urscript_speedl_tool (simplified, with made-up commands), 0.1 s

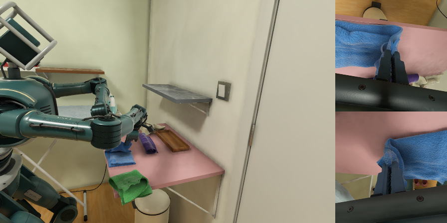R -179 415 896, -31 89 35, 25 43 -87, 4. L -258 414 870, 8 90 43, -41 -36 84, 4. Base. Camera 490, 2 26 97, 100 -7 0

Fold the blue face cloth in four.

right: speedl(in_tool([0.004, 0.100, -0.003, 0.25, -0.02, 0.01]), a=5)
right: rq_move(251)
left: speedl(in_tool([0.010, -0.093, -0.004, -0.18, 0.00, 0.02]), a=5)
left: rq_move(251)
set_base([0.000, 0.000, 0.00])
